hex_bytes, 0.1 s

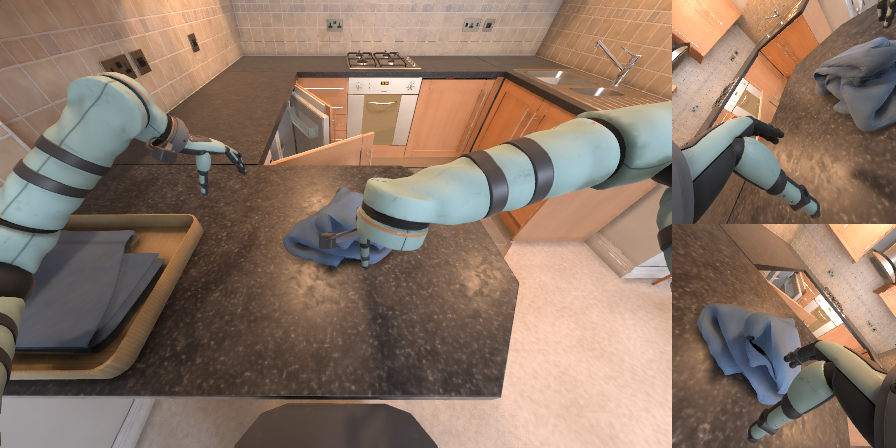R 53 346 277, 0 100 0, 0 0 100, 81, tips 13 -10 103, 18 89 104, 3 90 105. L -247 293 412, -1 100 0, -58 -1 -82, 81, tips 13 10 103, 18 -89 104, 3 -89 105. Base. Head 0 39. Camera 1364, 0 73 69, 100 0 0

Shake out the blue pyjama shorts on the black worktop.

7FC80380180080080000080080080080080080080080080082B70D82280F8148D2000800800800800800800800800800800800800800800
